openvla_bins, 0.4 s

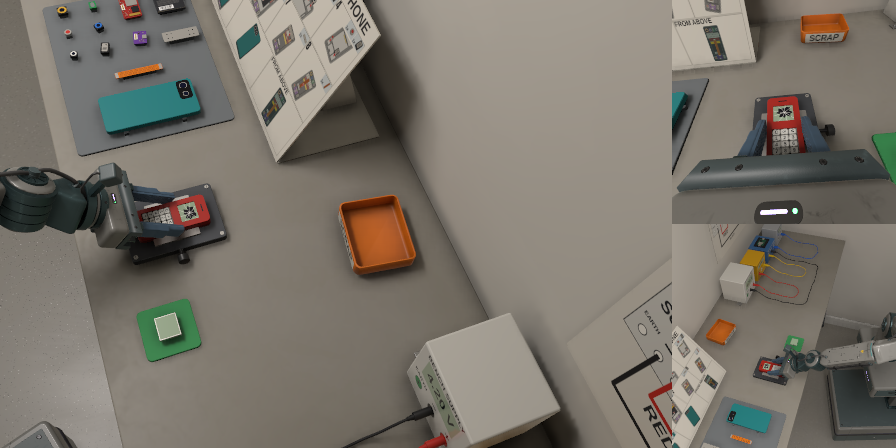R -259 -15 1054, 68 7 73, 35 84 -41, 49. Base. Camera 975, 9 -47 -88

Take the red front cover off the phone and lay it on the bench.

129 126 124 128 128 128 87 128 128 128
